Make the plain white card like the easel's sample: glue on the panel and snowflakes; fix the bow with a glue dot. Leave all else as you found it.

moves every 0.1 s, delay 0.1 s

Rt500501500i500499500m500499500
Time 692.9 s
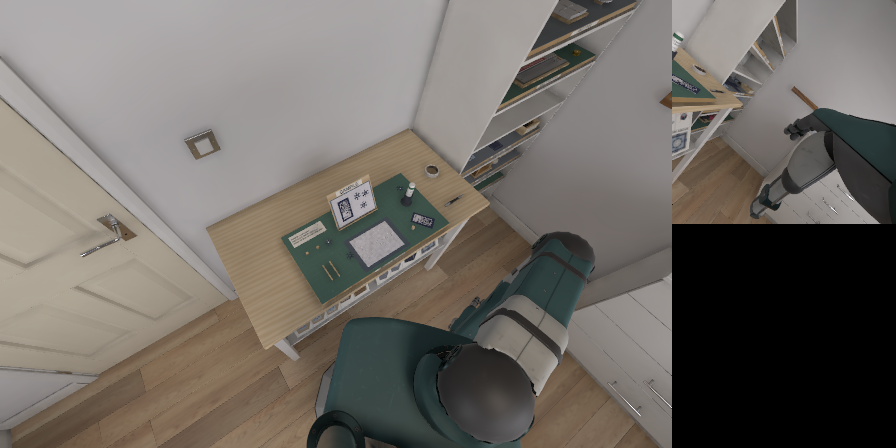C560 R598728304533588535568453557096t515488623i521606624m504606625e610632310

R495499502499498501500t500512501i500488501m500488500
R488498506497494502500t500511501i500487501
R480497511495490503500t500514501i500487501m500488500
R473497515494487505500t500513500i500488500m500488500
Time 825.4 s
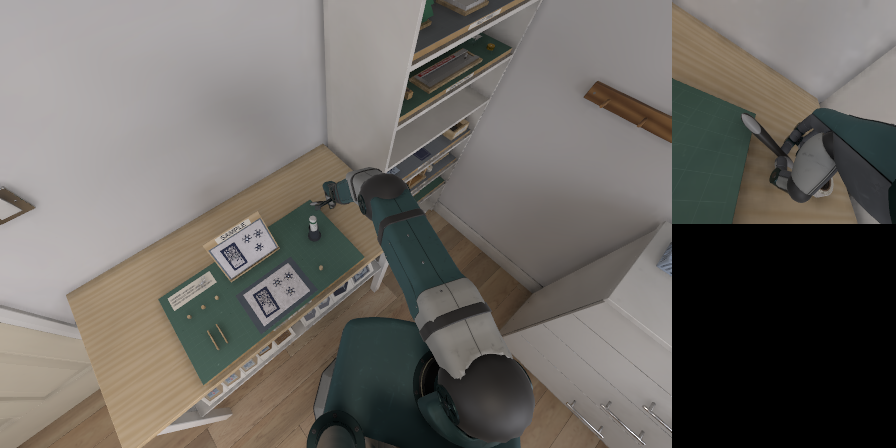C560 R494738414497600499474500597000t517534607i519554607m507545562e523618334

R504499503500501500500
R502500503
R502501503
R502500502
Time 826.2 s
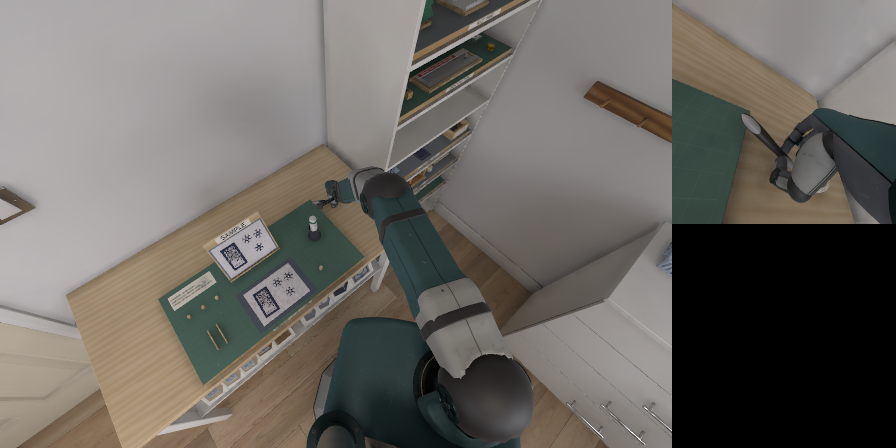C560 R495737415497600499475500597000t517534607i519554607m507545562e524617335

R497483495499504503500
R497481497499505504500
R498483498499505504500t502506497
R499488499499504503500
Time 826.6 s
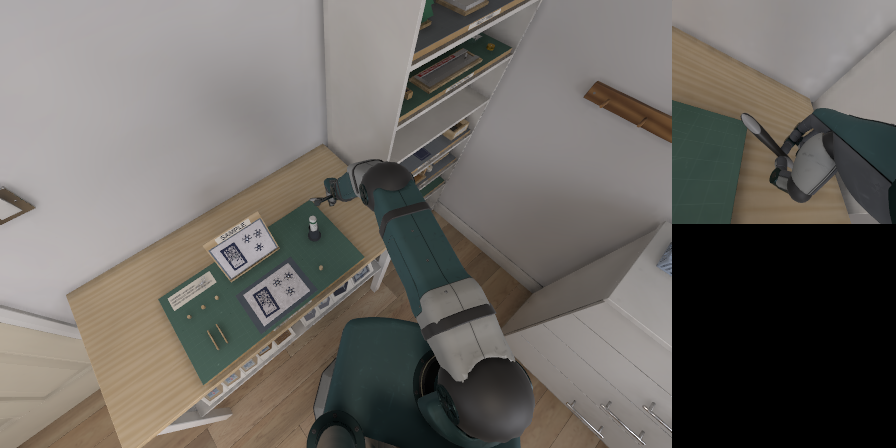C560 R494731413492600499480500598000t517534607i519554607m507545562e524610334

R500494500
R500498500
hold
hold
hold
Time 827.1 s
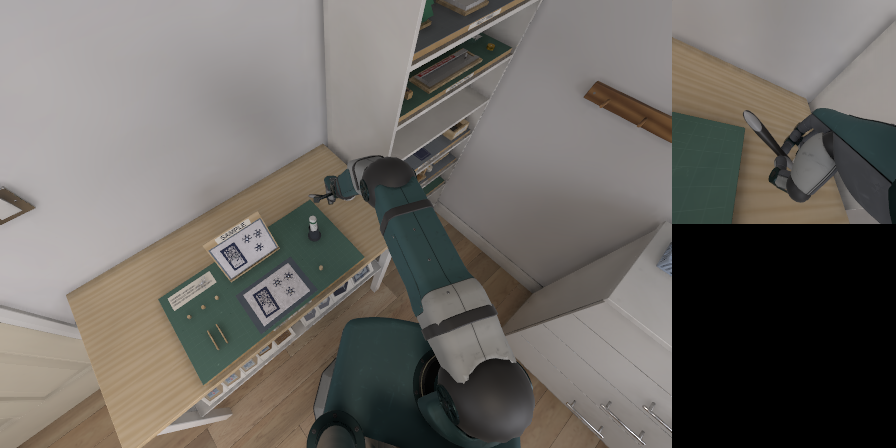C560 R494728413490599498484500599000t519534606i519554607m507545562e524606334

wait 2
R500506503500499499500
R499512506500498499500
R499515507501498499500
R499514507501498499500
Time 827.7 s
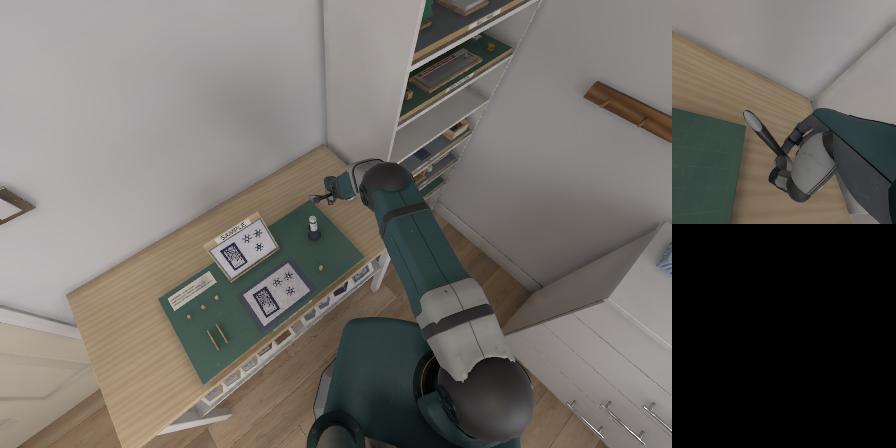C560 R493731415491600498482500598000t519534606i519554607m507545562e524610334

R499514507501498498500
R499514507501498498500
R500515507500498498500
R500514508500498498500
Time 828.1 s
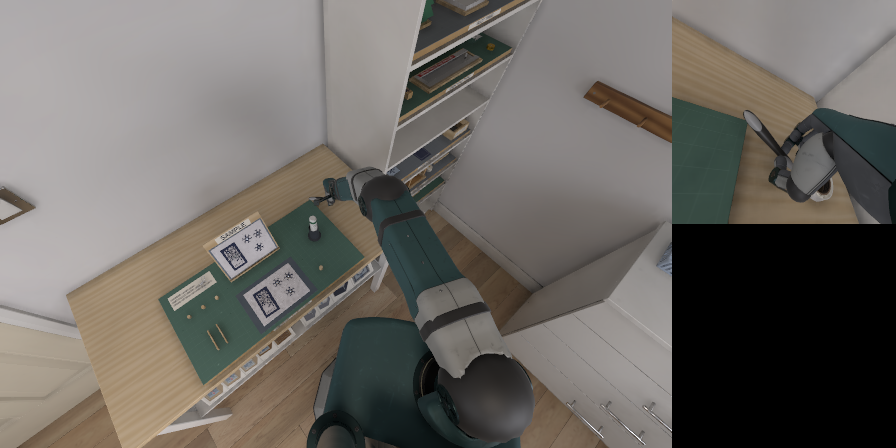C560 R493738418494600499479500598000t519534606i519554607m507545562e524619334

R499514508501498499500
R499514507501498499500
R500513506
R501513505500499499500t500506498i501494498
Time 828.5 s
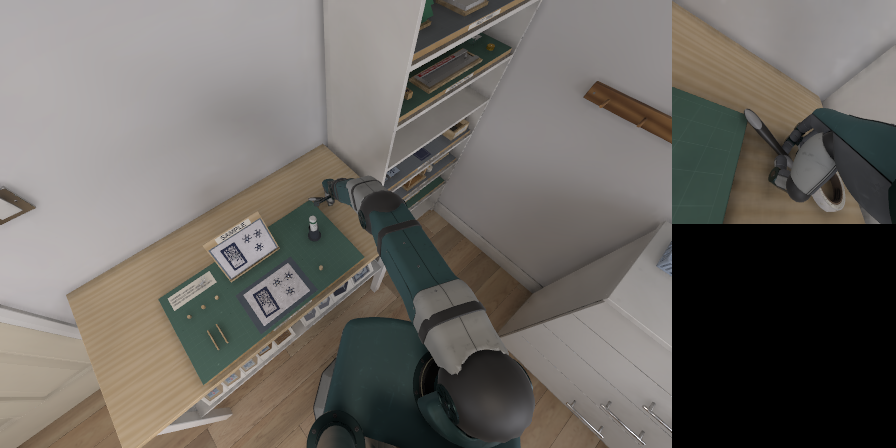C560 R493743422496600499476500597000t519535605i519554606m507545562e524630334

R502514504t499507498i501493498
R502513503t499509497i501492496
R502512500t499510496i501492496
R503513500t500512495i502491496
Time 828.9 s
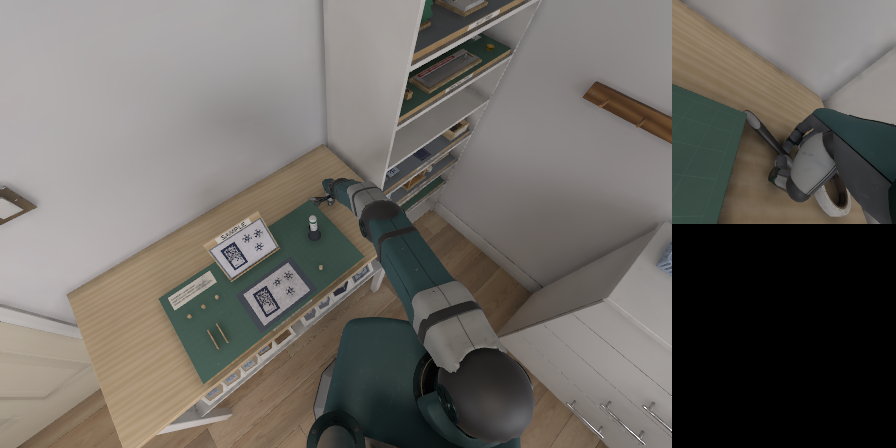C560 R493744424497600500475499597000t519535605i519554606m507545562e525636333

Ri502490496
R502513499
R502513499
hold
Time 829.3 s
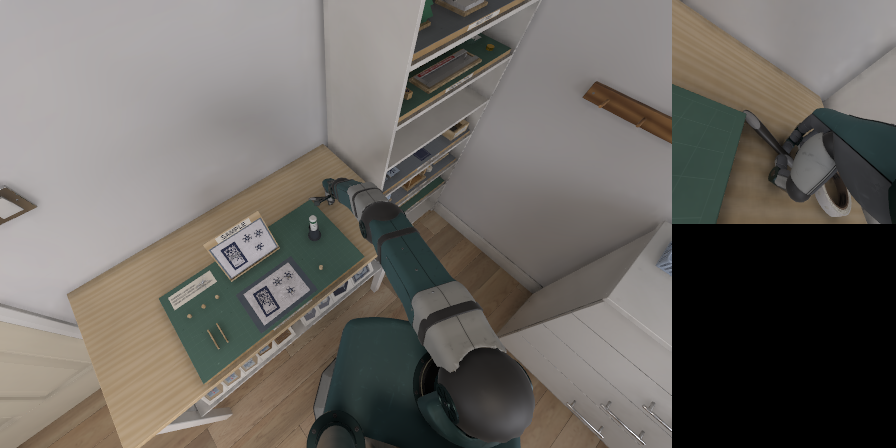C560 R493745425497600500475499597000t519535604i519553605m507545562e525637333

R502512499
R502508499
R501502499500500500500
R501498498
R500495498
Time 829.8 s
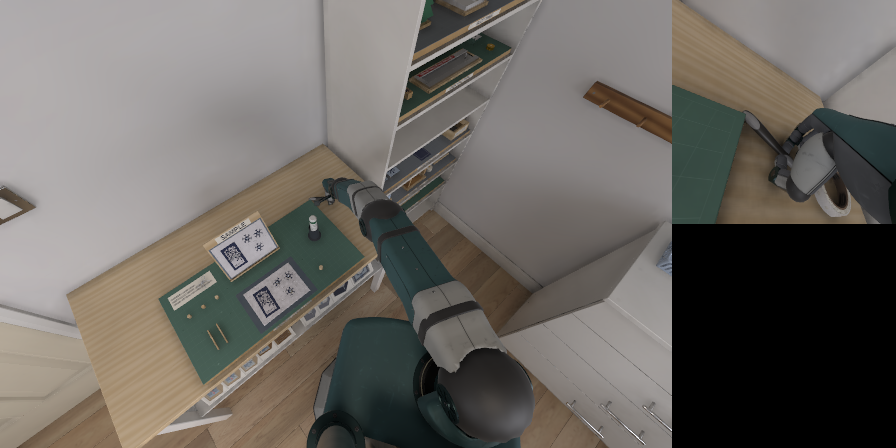C560 R493744424497600500475499597000t519535605i519553606m507545562e525635333

R500494499i502489494
R499494500t500508496i502492495
Rt500505498i501495497
Ri500494496
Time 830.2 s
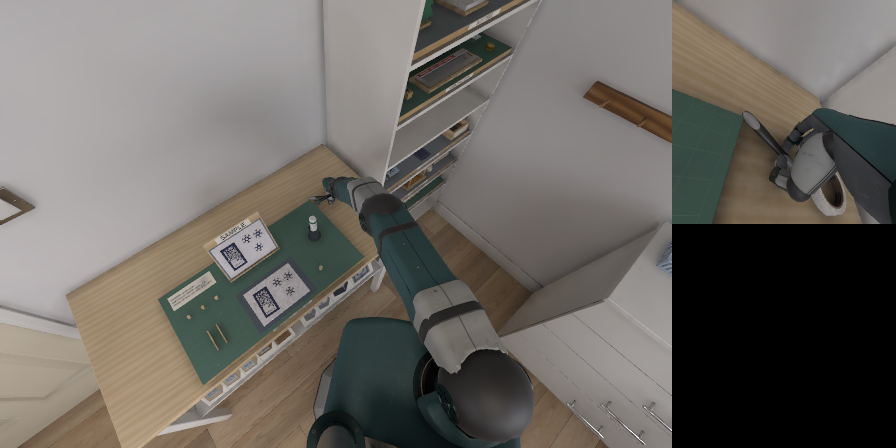C560 R493742423497600500475499597000t519535606i520554608m507545562e525631333

Rt500507497i500493496
Rt500506497i501494496
hold
R501498497500501501500t500507497i501493496
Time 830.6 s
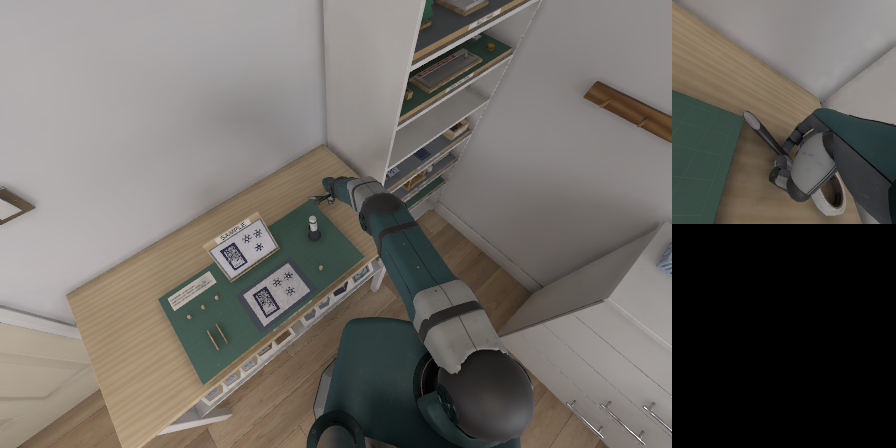C560 R493742423497600500475499597000t519535606i519554608m507545562e525631333

R502496495500502501500
R502495496499502501500
R503497496499502501500
R504497498499503502500
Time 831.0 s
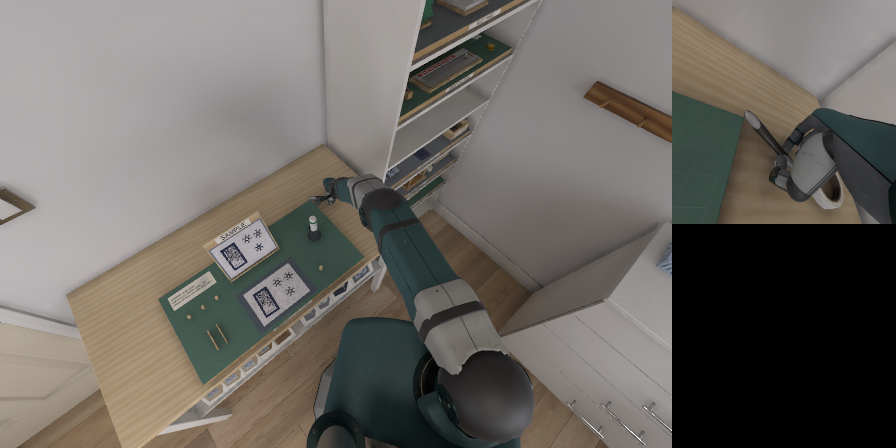C560 R493741421495600499477500597000t518535606i519554607m507545562e525628334

R504498498
R503499499500501501500
R501500500
hold
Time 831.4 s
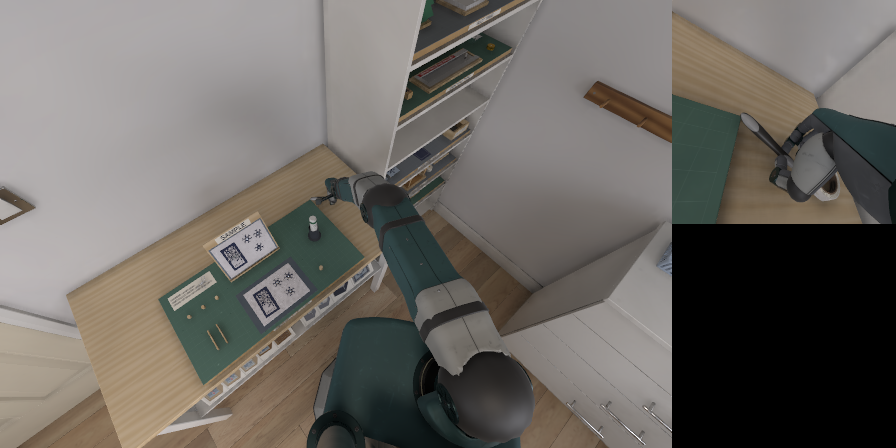C560 R495740420493600499480500598000t518535606i519554607m507545562e525625334

hold
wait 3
R500501501
R501502502
R501502502
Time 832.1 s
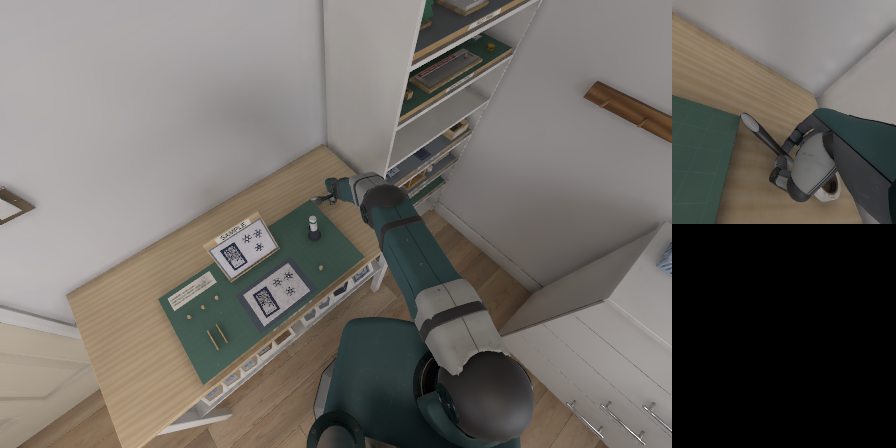C560 R495740421493600499481499598000t518535606i519554607m507545562e525626334

R502502502499501500500
R502501502
R502500502
R502499502
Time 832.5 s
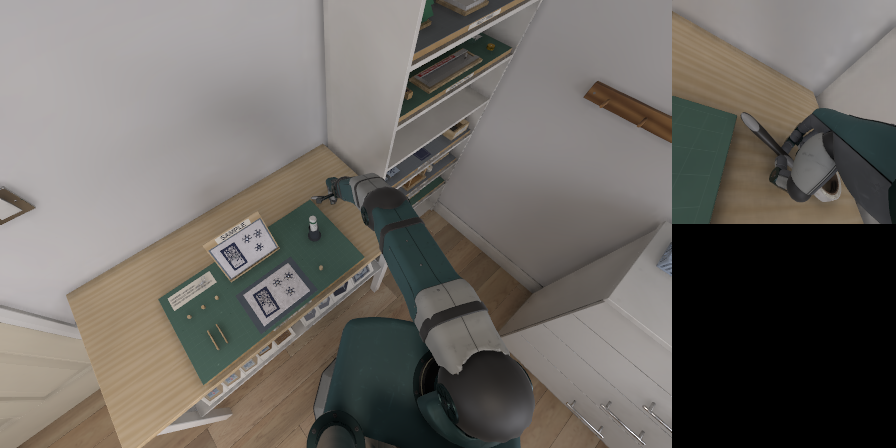C560 R495741422493600498481500598000t518535606i519554607m507545562e526628334

R502499502
hold
hold
hold
R499495497
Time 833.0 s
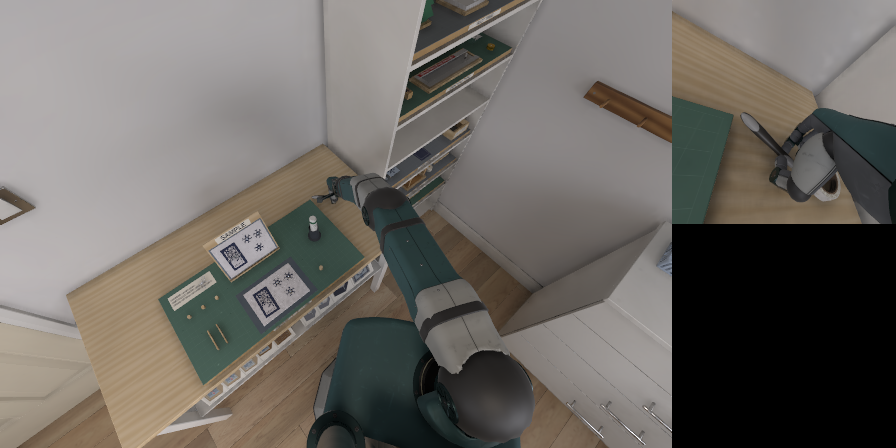C560 R496741422493600498482500598000t518535606i519554607m507545562e526628334

R498490494
R497482494
R495474494500499500500
R489469491500499501500
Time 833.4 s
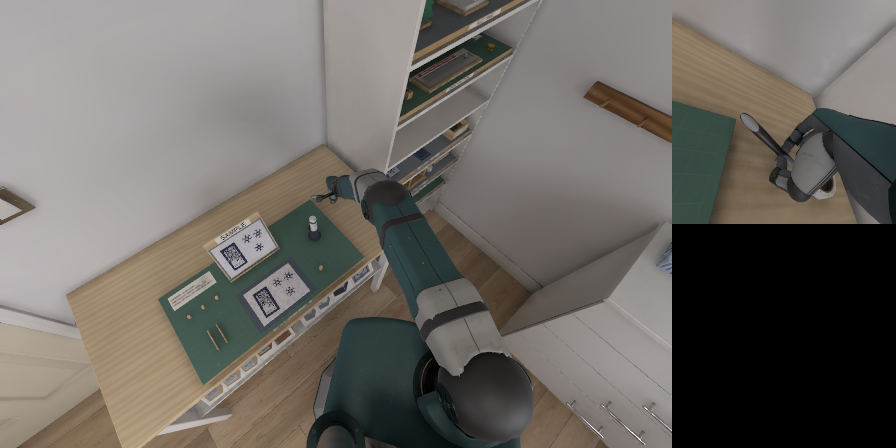C560 R495737421493600499481500598000t518535606i519554607m507545562e525621335

R482468485500500503500t502508496i502492495
R474468480500500504500
R469468476500500505500t502509495i502490494
R467470472500500506500t501511494i501489493
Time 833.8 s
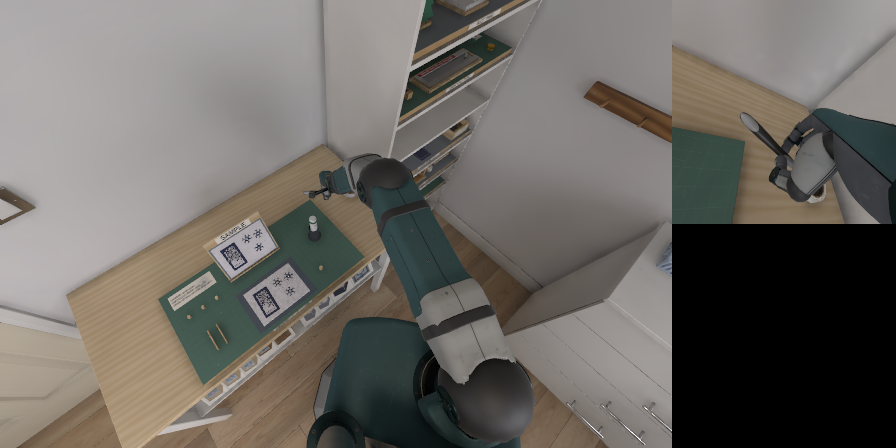C560 R489725416490599499481499598000t518535606i519554607m507545562e521604333

R466474468500500506500t501513493i501488492
R467480463500500507500t502514493i502487491
R469486459499500507500t502516492i502485490
R471493456499500507500i503486490
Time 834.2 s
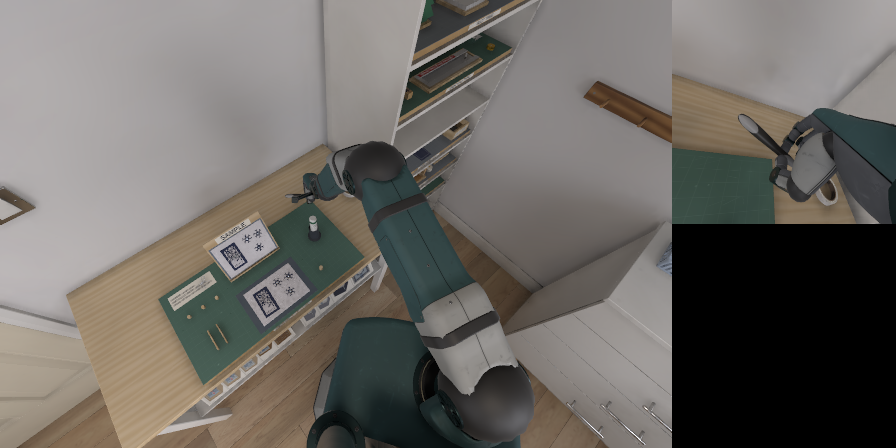C560 R474711401480598501481496598000t518535606i520554607m507545562e515590327

R473498453499499507500t502516491
R475503451499499507500
R477506451498499507500
R478507451498499507500
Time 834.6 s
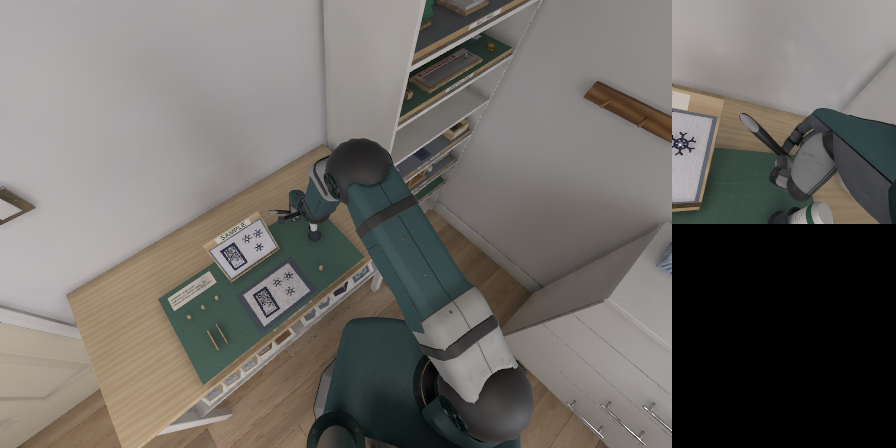C560 R463709384471596500481494598000t518535606i519553607m507545562e507583321

R478507451498498507500t503514493i503487492
R478507451498497507500t502512494i502490493
R478507450498497507500t502513493i502488492
R478507450497497507500t502512494i502489493
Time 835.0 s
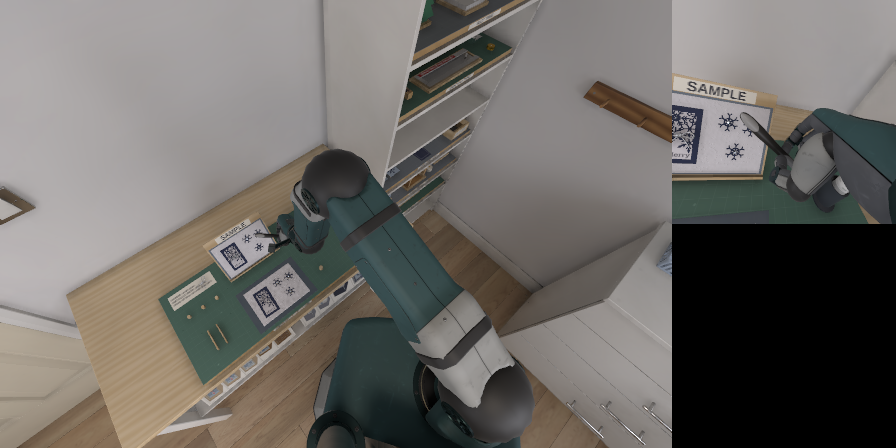C560 R452713360460592496479495598000t519535606i519554607m507545562e499583315

R477508451497497507500t502513493i502488492
R477508451497496507500t502512494i501489493
R478507450496496507500t501510495i501491494
R478507450496495507500i502492495
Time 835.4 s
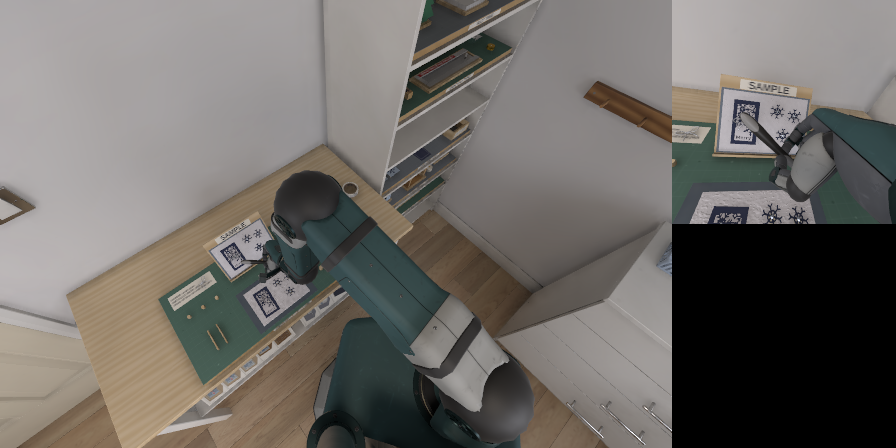C560 R443716339451587490474496597000t519535606i519554607m507545562e489586308

R479508452496495507500i501491494
R481508457496496506500t502508496i498492495
R484510464496496505500
R490513478t503507497i501494497
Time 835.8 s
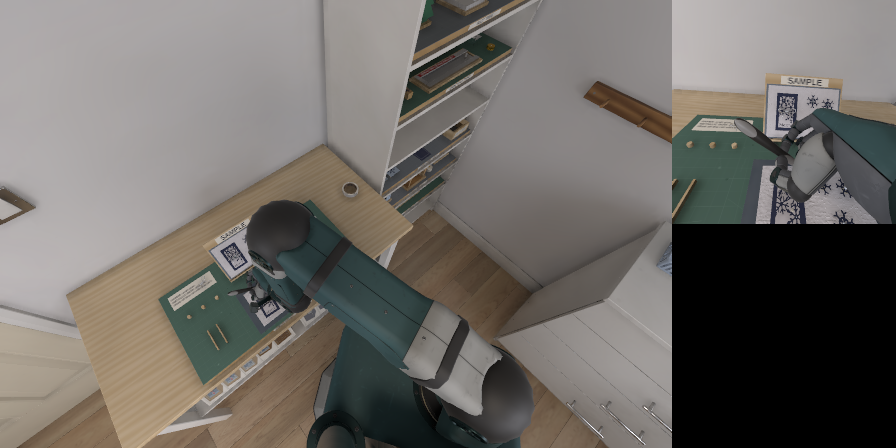C560 R435718321444581483469499595000t518535606i521554607m507545562e480591299

R496515491
R498511497
R500505499
R500501499500500500500
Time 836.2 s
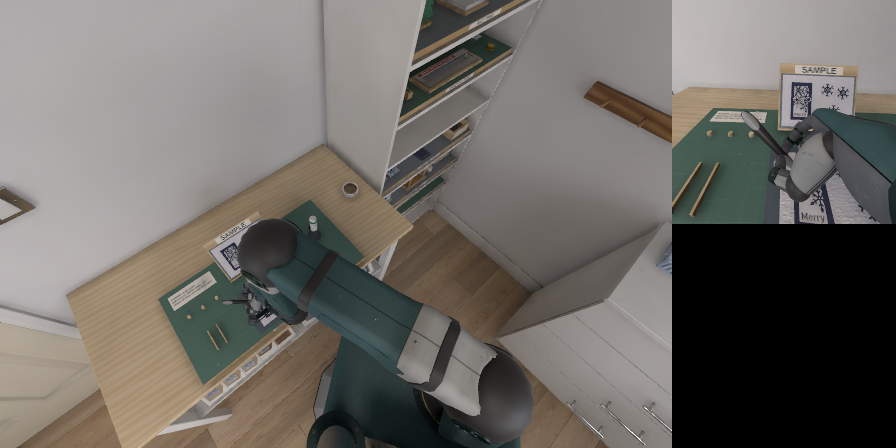C560 R431724313442579479466500594000t520535606i520554607m507545562e477597296

hold
hold
hold
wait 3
R500504502
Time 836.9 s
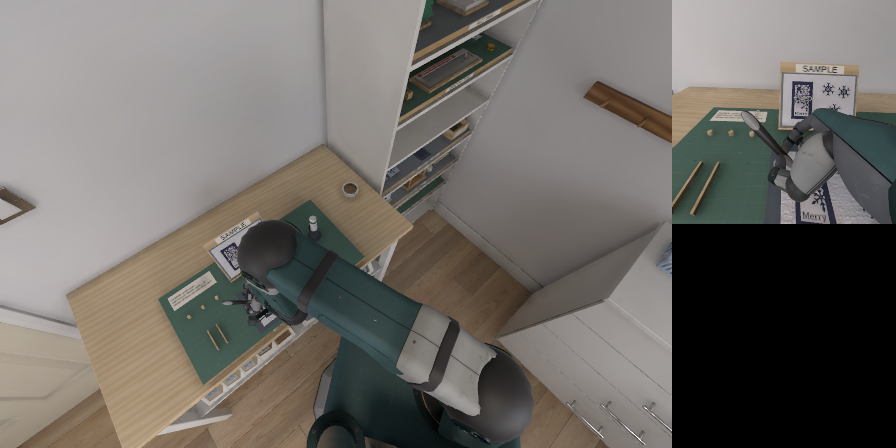C560 R431725313442579479466500594000t520534606i520554607m507545562e477597296

R499508503
R499508503
R500505502
R501504500
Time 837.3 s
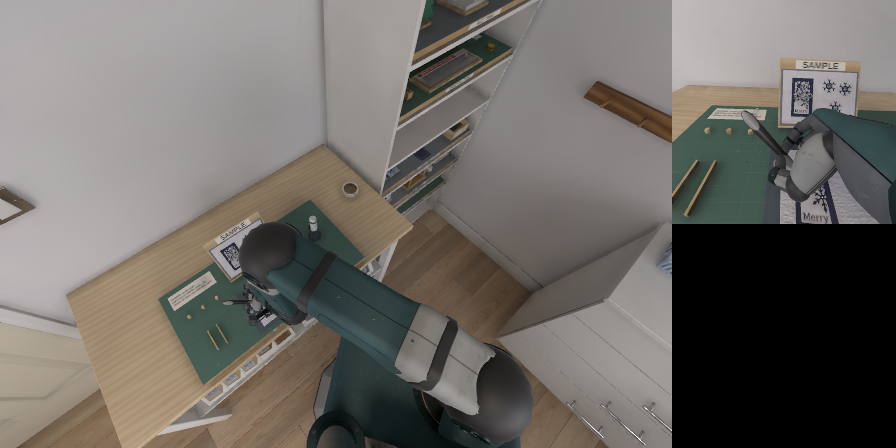C560 R431727314442579479466500594000t520534606i520554607m507545562e477600296

R501504500
R500502500
hold
hold
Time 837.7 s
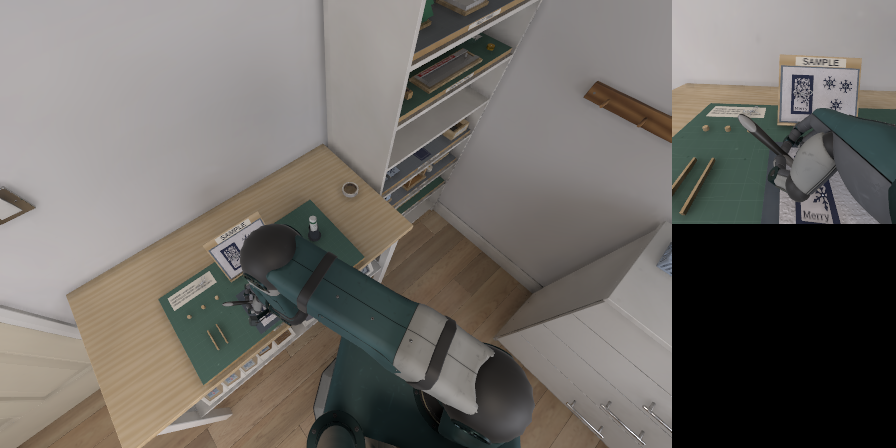C560 R431729314442579479466500594000t520534606i520554607m507545562e477601297

hold
hold
R500489500
R502479501
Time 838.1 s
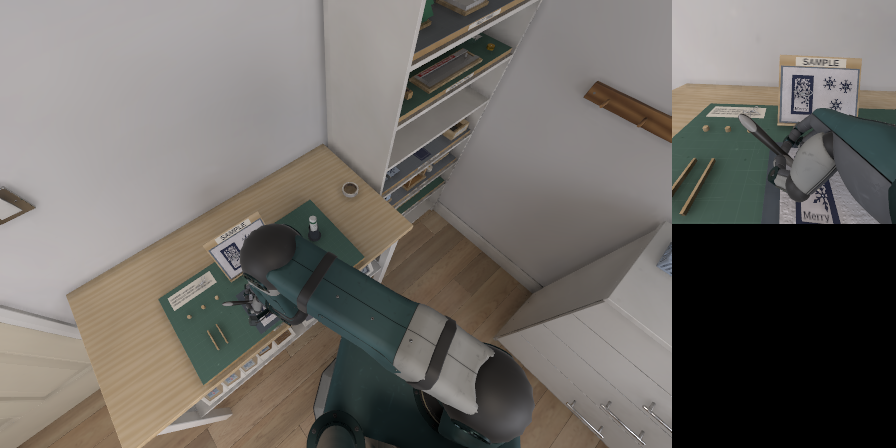C560 R431728314442579479466500594000t520534606i520554607m507545562e477601297

R511480507502500498500
R520485514505500496500
R530492521507500494500
R537497526508500492500
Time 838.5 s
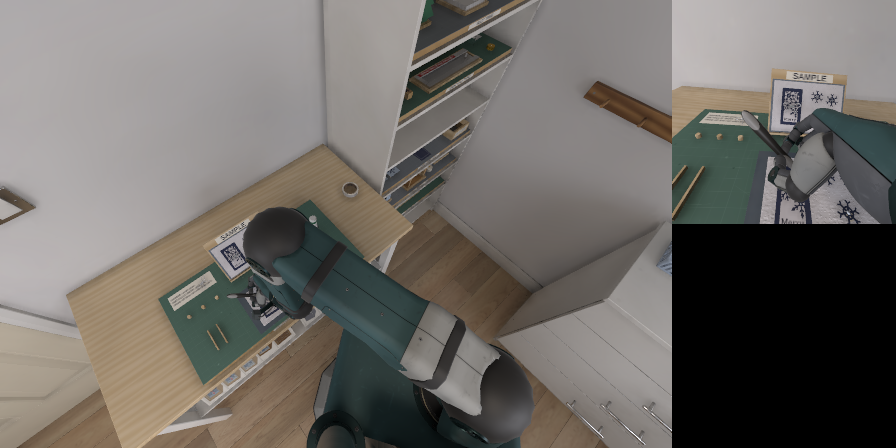C560 R435721317445581482466498594000t520534606i520554607m507545562e480593299

R540499529508501491500
R540499530508501491500t501509496i501492495
R541500530508501491500t501511495i501490494
R541500530508501490500t501513494i501489493
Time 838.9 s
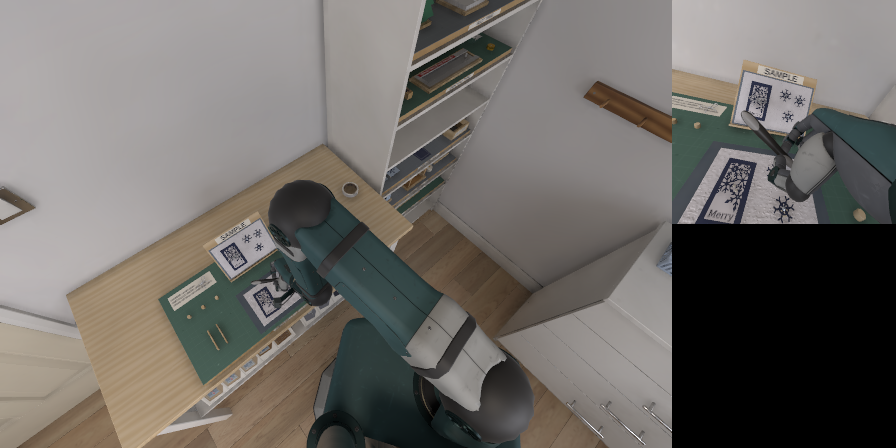C560 R452720329455589493466491594000t520535606i520554607m507545562e488589308

R541500530507501490500t501514493i501488492
R541500531506501490500t502516491i502486490
R541501531506501489500
R541502530505500489500i503486491
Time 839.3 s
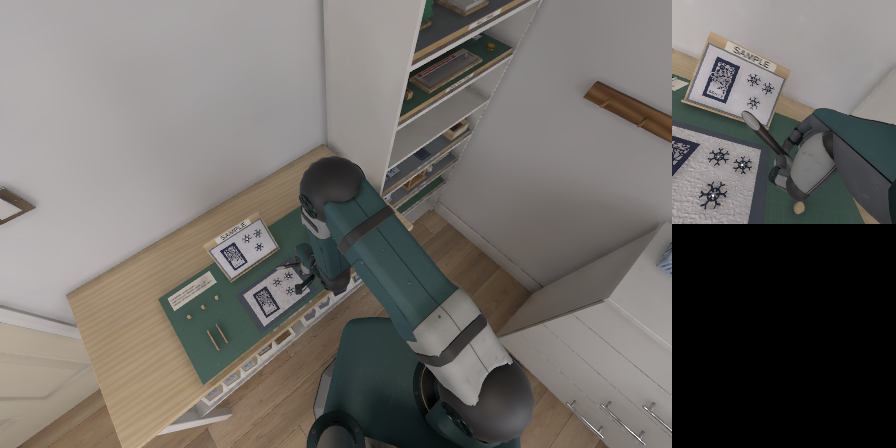C560 R473721344471596504465485593000t520535606i519554606m507545562e499588317

R541504530505501489500
R542505531504501489500
R542506530504500489500
R541506530503500489500
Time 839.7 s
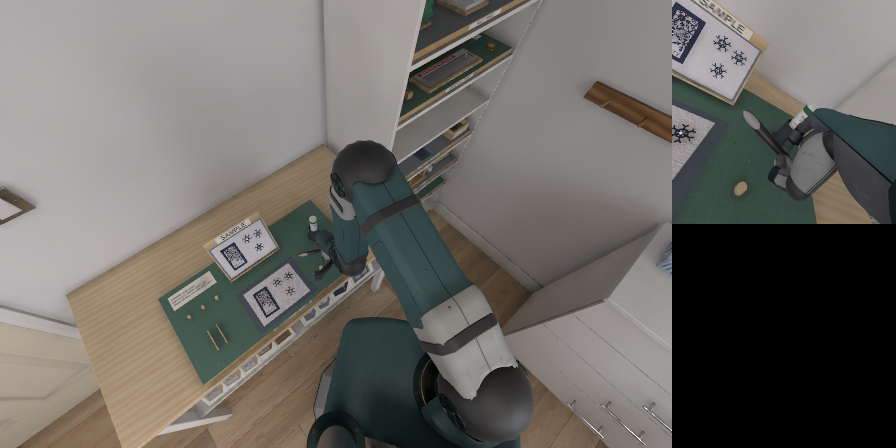C560 R488723356485598510464485592000t520535606i519553606m507545562e511587325

R541508530503500489500
R541509530502499489500
R541509531502499489500
R541509531502498489500
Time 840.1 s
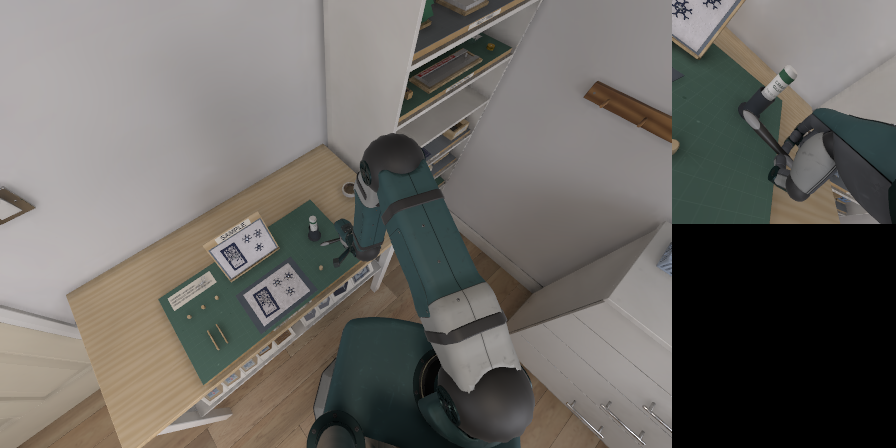C560 R506726369501599514461488591000t520535606i519553606m507545562e522589330

R541509530501498489500
R541509530501498489500
R541510529500497489500
R540510529500497489500
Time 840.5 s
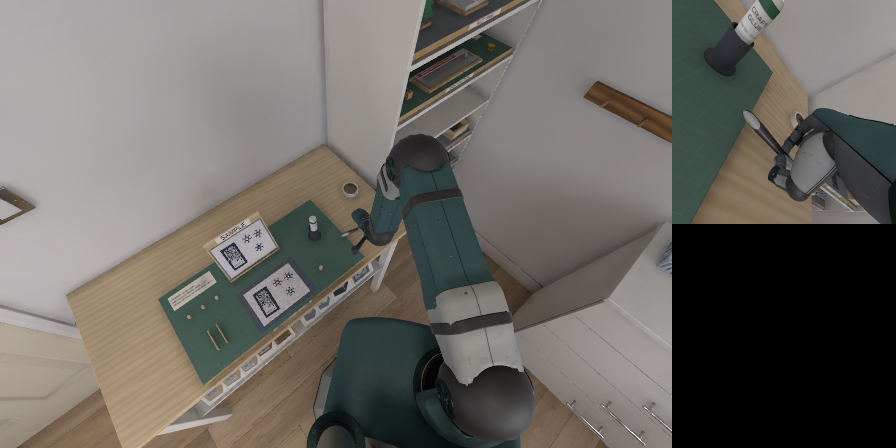C560 R524730382517597516457493590000t520535606i519553606m507545562e534594335

R534513524500498492500
R525516518500498494500
R514518509
R505517503
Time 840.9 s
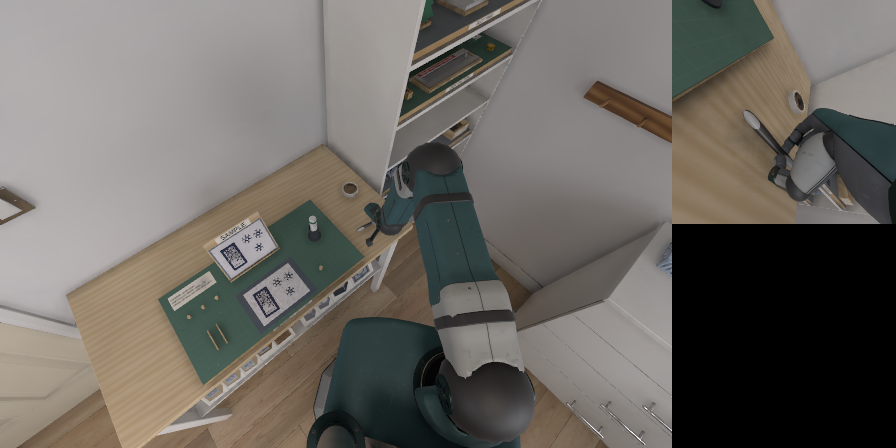C560 R539737393530594516452500588000t520535606i519553606m507545562e542600337

R501514500t501514492i503488492
R500510500t501510495i502491495
R500506499500500500500t500507497i501494497m500501499
Rm500501500
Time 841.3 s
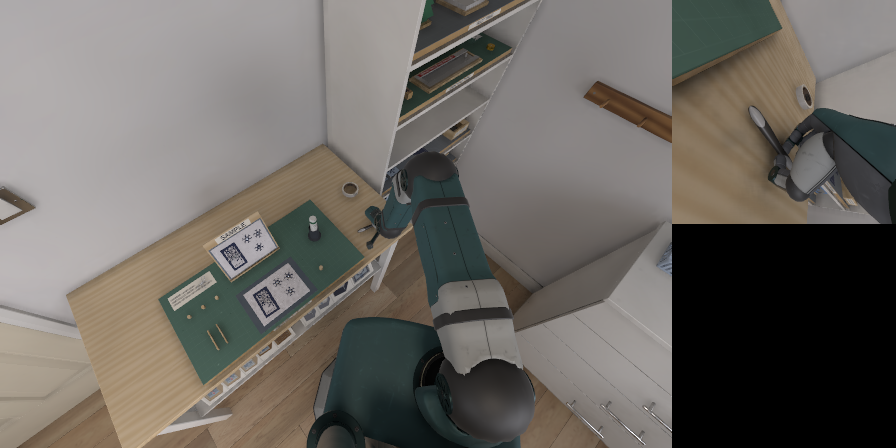C560 R540743393530594516453500588000t520535606i519554607m507545562e543607338

hold
hold
Rt500504498i501497498
Rt501500500i500499500
Rt500498500i500502500
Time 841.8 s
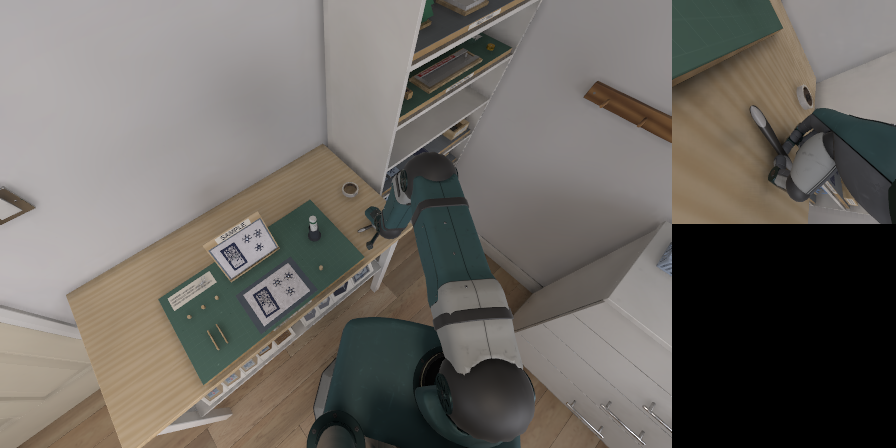C560 R540743393530594516452500588001t519535607i519555607m507546562e543607338

Rt500496501i499504500
Rt499491500i499511499m500499503
Rt498491500i498512500m500498507
Rt498492500i499508500m500498507
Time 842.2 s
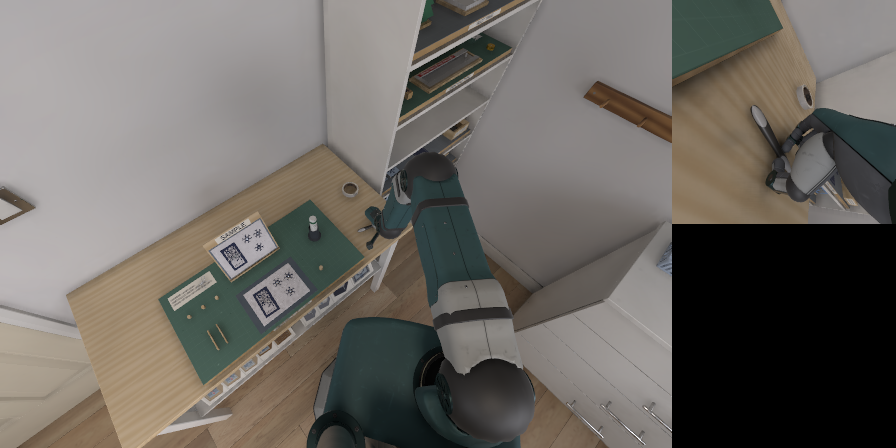C560 R540743393530594516452500588010t519528607i518562607m507545564e543607338

Rt499500500i500502501m500499507
Rt499503500m500500505
Rm500500504
hold
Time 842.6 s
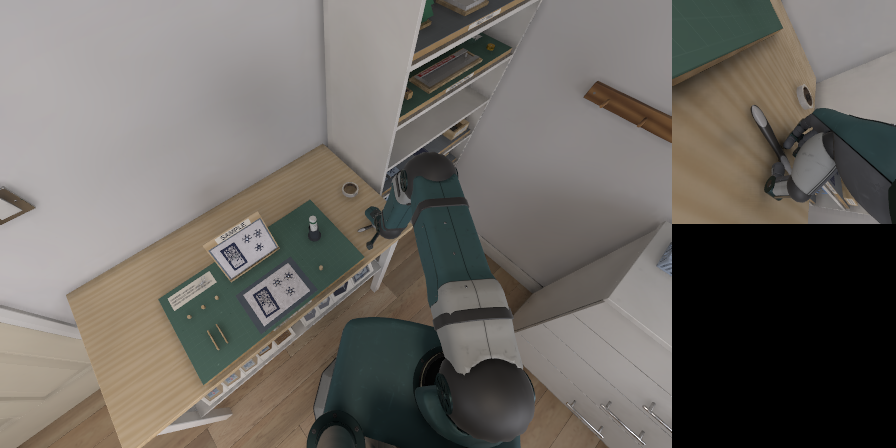C560 R540743393530594516452500588015t518525607i518567608m507543572e543607338

hold
R501491499
R500481497
R493474492500499501500
R484472486500498501500
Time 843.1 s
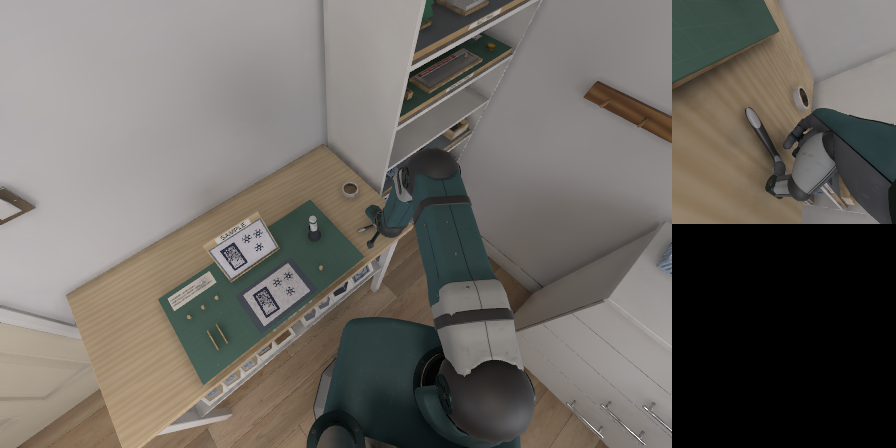C560 R540739392530594516452500588013t517527607i518566608m507543574e543603337

R472478477499496502500
R464486471498495503500
R460490468498495503500
R459491467498494503500
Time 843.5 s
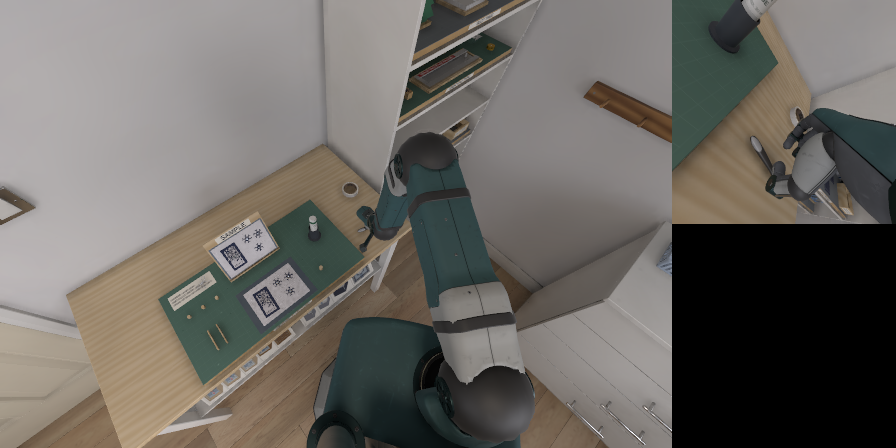C560 R529730383526595517448499585013t517527607i518566608m507543574e536592335

R459491467498494503500
R458491467498493504500
R457490467498493503500
R458491467498493503500
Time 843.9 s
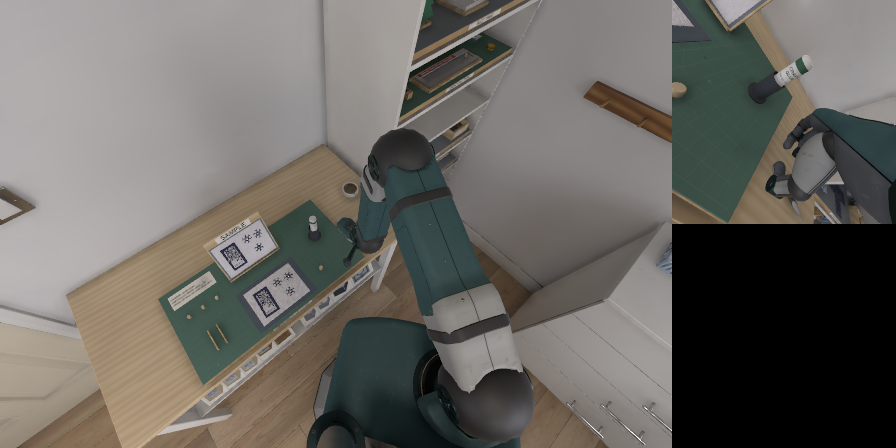C560 R511725369520597517440498580013t517527607i518566608m507543574e524586330

R458491467498492503500
R458491466497492503500
R457490466497492503500
R457490466497492503500
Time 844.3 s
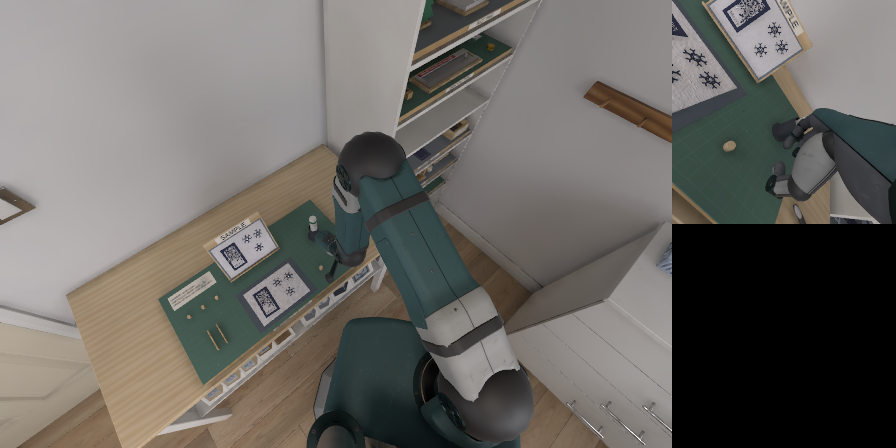C560 R493721355514598516431498573013t517527607i518566608m507543574e511582323

R458490467497491503500
R458491466497491502500
R457491467497491503500
R456491467497492503500
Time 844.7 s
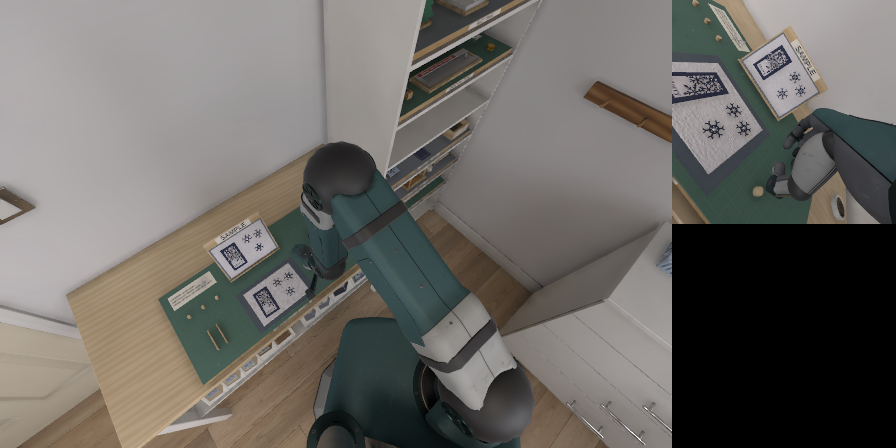C560 R475717341509599513422498563013t517527607i518566608m507543574e500577313

R455493470497492502500
R452496474497492502500
R450501480497494502500
R448505485497495502500
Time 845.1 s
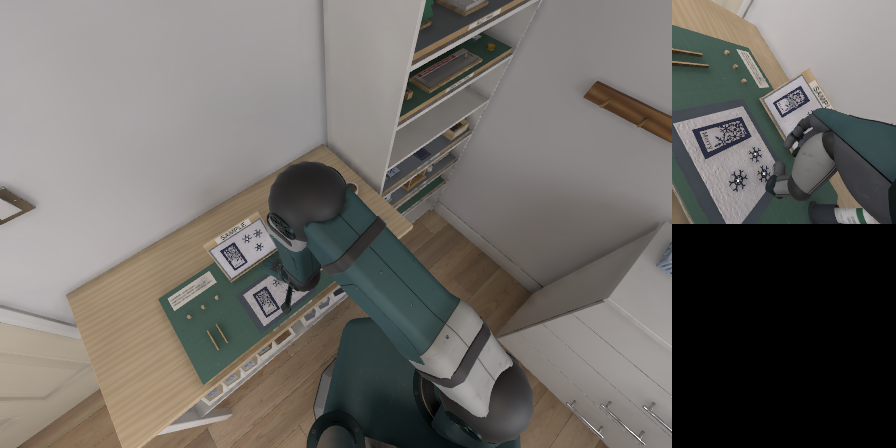C560 R455714329504599510415498553013t517527607i518566608m507543574e490575302

R447508492497496501500
R448511498497497501500
R448514502498498501500
R449516505498499502500
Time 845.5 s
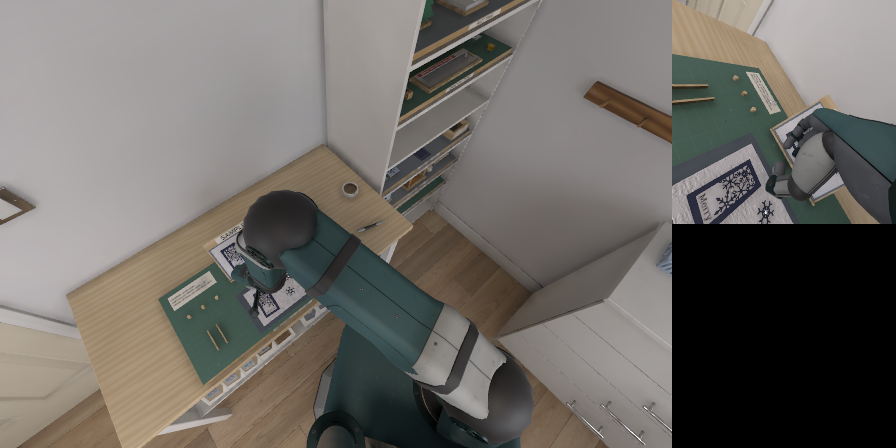C560 R433718325502600506412499548013t517527607i518566608m507543574e482582296

R451516508498500502500
R451516508498500501500
R451517508498500501500
R453516508
